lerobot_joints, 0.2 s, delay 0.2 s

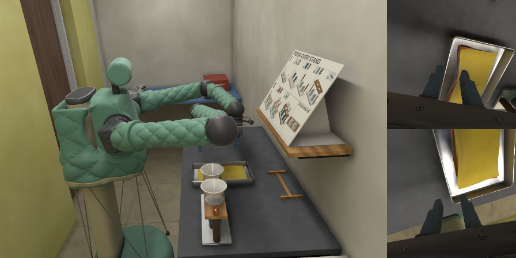R joints 104 34 -101 136 98 -91 103, 481 -69 945, -1 -20 -98, -5 -98 20, 30. L joints 93 27 -91 109 -85 77 -101, 686 -77 944, -1 -21 -98, -4 -98 21, 30. Torso joints 580. Base. Camera 398 -1450 1626, 4 93 -38, 100 -6 -6
{"right_j1.pos": 104.5, "right_j2.pos": 34.1, "right_j3.pos": -100.9, "right_j4.pos": 136.4, "right_j5.pos": 98.4, "right_j6.pos": -91.2, "right_j7.pos": 103.3, "right_grip.pos": 28, "left_j1.pos": 93.4, "left_j2.pos": 27.0, "left_j3.pos": -91.2, "left_j4.pos": 108.7, "left_j5.pos": -85.3, "left_j6.pos": 77.5, "left_j7.pos": -101.1, "left_grip.pos": 28, "t1.pos": 580.0, "forward.pos": 0.0, "left.pos": 0.0, "turn_left.pos": 0.0}

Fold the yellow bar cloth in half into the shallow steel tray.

{"right_j1.pos": 104.6, "right_j2.pos": 34.5, "right_j3.pos": -99.7, "right_j4.pos": 136.5, "right_j5.pos": 98.8, "right_j6.pos": -90.3, "right_j7.pos": 103.2, "right_grip.pos": 28, "left_j1.pos": 95.2, "left_j2.pos": 26.8, "left_j3.pos": -92.2, "left_j4.pos": 108.6, "left_j5.pos": -84.4, "left_j6.pos": 78.9, "left_j7.pos": -101.0, "left_grip.pos": 28, "t1.pos": 578.4, "forward.pos": 0.0, "left.pos": 0.0, "turn_left.pos": 0.0}
